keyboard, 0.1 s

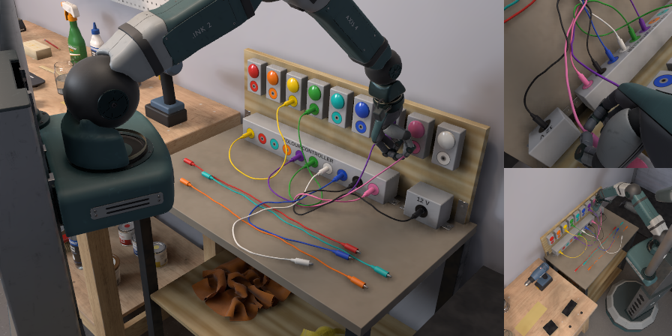R 350 643 1133, 66 70 -27, -42 65 64, 0, tips 17 38 106, 19 53 108, 7 45 62. Base. Camera 1656, 0 51 86, 100 1 0

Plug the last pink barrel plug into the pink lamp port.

> r2 w1
